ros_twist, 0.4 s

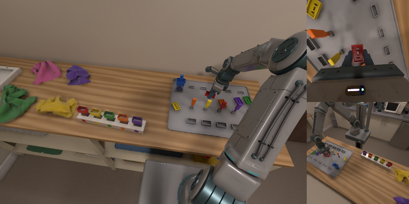R 590 -90 935, 6 14 -99, 94 -35 0, 33. Base. Camera -2 161 1573, 60 9 -79, 15 -99 0

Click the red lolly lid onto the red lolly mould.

twist: {linear: {x: -0.053, y: 0.176, z: 0.129}, angular: {x: 0.01, y: 0.01, z: 0.08}}
gripper: {position: 0.000}
cmd_vel: {linear: {x: 0.000, y: 0.000}, angular: {z: 0.000}}
